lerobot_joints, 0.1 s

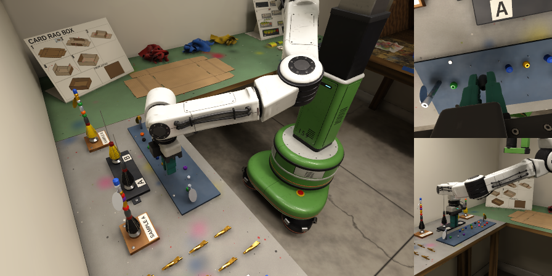R joints -53 71 96 77 -72 -80 -27, 846 86 890, 0 0 -100, 0 -100 0, 13. Torso joints 508. Base. Camera 1029 573 1447, -42 -63 -65, -84 55 0
{"j1.pos": -52.8, "j2.pos": 70.5, "j3.pos": 95.9, "j4.pos": 76.8, "j5.pos": -72.0, "j6.pos": -80.1, "j7.pos": -26.5, "grip.pos": 14, "t1.pos": 507.8, "forward.pos": 0.0, "left.pos": 0.0, "turn_left.pos": 0.0}

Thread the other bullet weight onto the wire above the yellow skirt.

{"j1.pos": -48.9, "j2.pos": 74.3, "j3.pos": 93.6, "j4.pos": 77.4, "j5.pos": -75.3, "j6.pos": -83.2, "j7.pos": -29.8, "grip.pos": 1, "t1.pos": 508.3, "forward.pos": -0.1, "left.pos": 0.1, "turn_left.pos": 0.0}
